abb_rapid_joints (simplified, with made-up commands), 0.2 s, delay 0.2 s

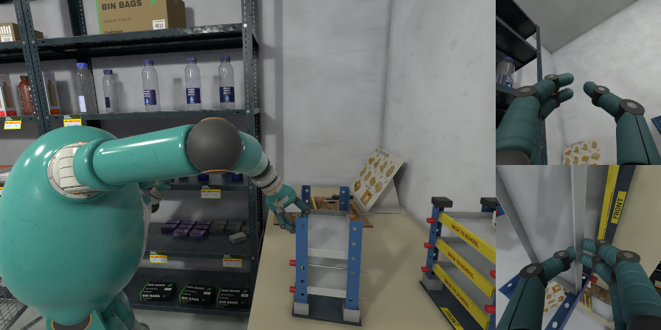R joints 95 73 -93 112 59 -61 -78, 556 -273 186, 56 -9 -83, -70 47 -53, 0, tips 0 -8 145, 12 10 146, -12 7 146. L joints -18 33 -11 127 21 55 68, 289 249 321, 50 -26 83, -5 -96 -27, 12, tips 0 15 145, 12 -14 147, -12 -14 146. Torso joints 480. Base. Camera 116 -911 539, 39 90 -21, 92 -40 -3
T_ROB_R: MoveAbsJ [94.8,73.2,-93.0,112.0,58.9,-60.9,-77.9], v10, fine, tool0;
T_ROB_R: g_MoveTo 0.0;
T_ROB_R: Set_thumb [0.0,-7.9,145.2];
T_ROB_R: Set_index [11.5,10.3,145.7];
T_ROB_R: Set_middle [-11.5,7.3,146.3];
T_ROB_L: MoveAbsJ [-18.3,32.6,-11.0,126.9,20.5,54.9,68.2], v10, fine, tool0;
T_ROB_L: g_MoveTo 12.4;
T_ROB_L: Set_thumb [0.0,15.3,145.2];
T_ROB_L: Set_index [11.5,-14.2,146.5];
T_ROB_L: Set_middle [-11.5,-14.1,146.3];
Set_torso [480.5];
Set_base [0.0,0.0,0.0];

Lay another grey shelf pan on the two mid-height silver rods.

T_ROB_R: MoveAbsJ [92.0,71.6,-93.9,111.8,54.2,-60.0,-74.8], v60, fine, tool0;
T_ROB_R: Set_thumb [0.0,19.2,126.1];
T_ROB_R: Set_index [11.5,-5.9,138.8];
T_ROB_R: Set_middle [-11.5,-13.2,135.8];
T_ROB_L: MoveAbsJ [-18.4,32.6,-11.0,126.9,20.5,55.0,68.2], v10, fine, tool0;
T_ROB_L: g_MoveTo 12.5;
T_ROB_L: Set_thumb [0.0,15.4,145.2];
T_ROB_L: Set_index [11.5,-14.0,146.5];
T_ROB_L: Set_middle [-11.5,-14.3,146.4];
Set_base [0.1,0.0,0.0];
